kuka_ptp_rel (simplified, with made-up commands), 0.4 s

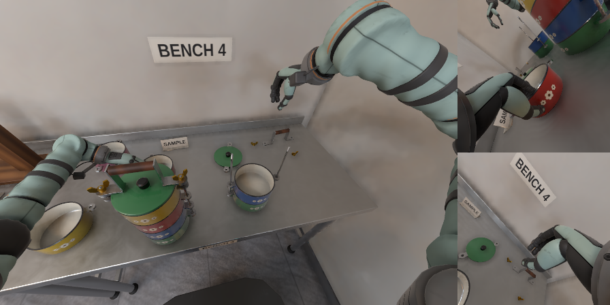R joints 83 81 -39 121 104 -100 86, 506 -232 332, 18 2 -98, 98 9 18, 18, tips 13 24 105, 18 55 105, 4 54 105. L joints 60 42 -30 46 145 -106 -57, 583 231 39, -2 -35 -94, 4 94 -35, 15, tips 12 -25 104, 18 -53 106, 4 -53 105. Torso joints 219. Base. Camera 160 -18 524, 68 -17 -71, -21 -98 3

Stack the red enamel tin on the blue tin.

R: GRIP(18.1)
L: PTP_REL {A1 -0.02, A2 -1.81, A3 0.13, A4 -3.64, A5 -1.05, A6 0.00, A7 -2.96}
L: GRIP(15.1)
